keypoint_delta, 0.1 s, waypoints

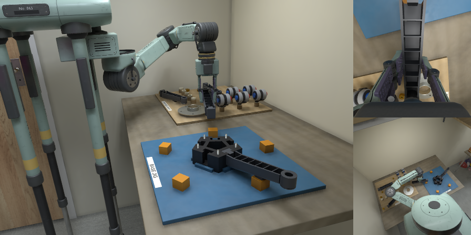R 105 289 985, 0 100 -2, -100 0 0, 34. Base. Camera 419, -2 35 94, 100 6 0

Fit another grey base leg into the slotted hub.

R504507398467501500534501501 B499500500
